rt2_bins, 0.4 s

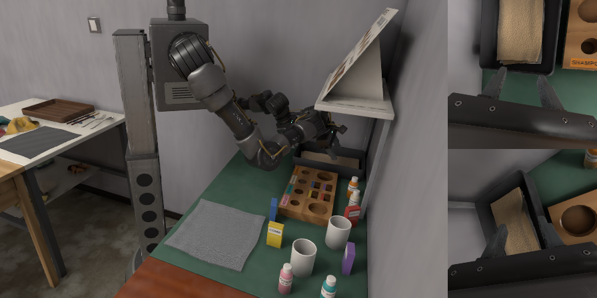R 662 -160 116, 57 -1 -82, -61 -68 -42, 55. L 542 -29 116, 51 3 -86, -63 -67 -40, 55. Base. Camera -22 -1111 668, 19 87 -45, 98 -21 1

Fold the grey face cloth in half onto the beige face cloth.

0 86 132 127 149 141 96 127 108 148 127 147 125 94 127 128 128 128
